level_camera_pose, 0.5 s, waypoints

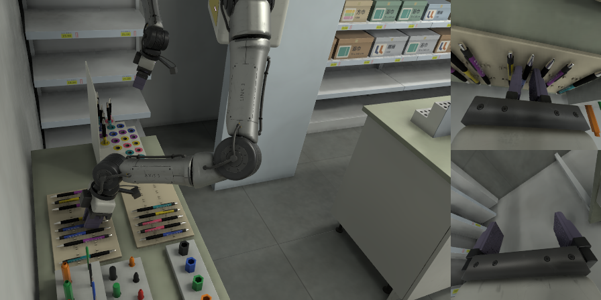R -230 728 1389, -31 95 0, -1 0 -100, 94. L -260 844 769, -32 94 -13, 39 1 -92, 17. Base. Camera 871, 7 59 80, 99 -12 0
R443682597469595500499500400094 L435711442468594487539501408017 B500500500

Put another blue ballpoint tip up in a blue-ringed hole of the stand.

L435711442468594487539501408000
